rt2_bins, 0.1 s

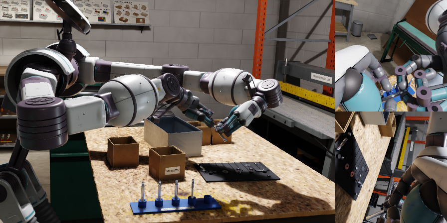R 663 -235 248, 84 -6 -54, 8 100 2, 0, tips 24 46 132, 27 68 135, 9 55 79. L 670 -240 225, -77 9 -63, 10 99 1, 7, tips 24 -38 133, 26 -78 135, 9 -55 92. Base. Camera 481 -1726 615, 1 98 -21, 100 0 4

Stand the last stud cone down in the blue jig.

0 128 128 128 128 128 128 255 128 128 128 128 128 128 128 128 128 129 128 130 128 128 128 238 128 128 128 128 128 128 128 128 128 128 128 128
